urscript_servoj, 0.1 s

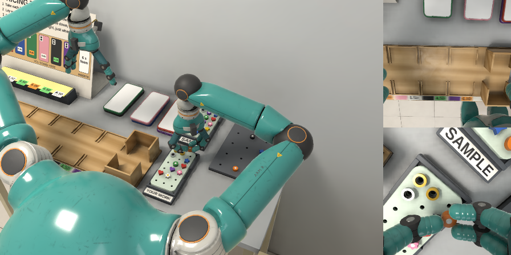R joints 128 52 -68 111 -77 98 -47, 445 -40 53, 1 -1 -100, 73 -69 1, 6, tips 0 -12 129, 12 10 131, -12 11 131. L joints 159 88 -81 104 -55 115 -33, 427 266 245, 0 0 -100, 0 -100 0, 126, tips 0 75 145, 12 -74 147, -12 -74 147. Torso joints 258. Base. Camera -287 -416 928, 65 33 -69, 45 -89 0
servoj([2.2405, 0.9037, -1.1850, 1.9395, -1.3470, 1.7053, -0.8206]) # right
rq_move(243) # right
set_thumb([0.000, -0.012, 0.129]) # right
set_index([0.012, 0.010, 0.131]) # right
set_middle([-0.012, 0.011, 0.131]) # right
servoj([2.7733, 1.5289, -1.4185, 1.8085, -0.9656, 2.0038, -0.5704]) # left
rq_move(0) # left
set_thumb([0.000, 0.075, 0.145]) # left
set_index([0.012, -0.074, 0.147]) # left
set_middle([-0.012, -0.074, 0.147]) # left
set_torso([0.258])
set_base([0.000, 0.000, 0.0000])

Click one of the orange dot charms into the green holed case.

servoj([2.2193, 0.9049, -1.1938, 1.9506, -1.3690, 1.6905, -0.8203]) # right
rq_move(255) # right
set_thumb([0.000, -0.010, 0.128]) # right
set_index([0.012, 0.007, 0.129]) # right
set_middle([-0.012, 0.009, 0.130]) # right
